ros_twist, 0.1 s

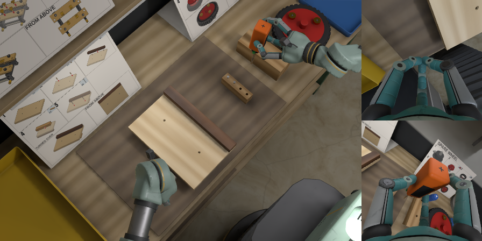R 578 -310 293, 91 15 -38, 17 -98 4, 58, tips 0 -20 144, 32 31 148, -33 31 148. L 486 197 143, 0 -10 -100, 2 -100 10, 0, tips 0 8 146, 5 -4 147, -7 -3 146. Base. Camera 270 342 1345, 26 -26 -93, -71 -70 0

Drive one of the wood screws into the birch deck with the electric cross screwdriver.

right_twist: {linear: {x: 0.028, y: 0.110, z: -0.071}, angular: {x: -0.08, y: 0.01, z: 0.14}}
right_gripper: {position: 0.042}
right_thumb: {thumb_x: 0.000, thumb_y: 0.000, thumb_z: 0.000}
right_index: {index_x: 0.000, index_y: 0.000, index_z: 0.000}
right_middle: {middle_x: 0.000, middle_y: 0.000, middle_z: 0.000}
left_twist: {linear: {x: 0.000, y: 0.004, z: 0.000}, angular: {x: 0.00, y: 0.00, z: 0.00}}
left_gripper: {position: 0.000}
left_thumb: {thumb_x: 0.000, thumb_y: 0.000, thumb_z: 0.000}
left_index: {index_x: 0.000, index_y: 0.000, index_z: 0.000}
left_middle: {middle_x: 0.000, middle_y: 0.000, middle_z: 0.000}
cmd_vel: {linear: {x: 0.000, y: 0.000}, angular: {z: 0.00}}
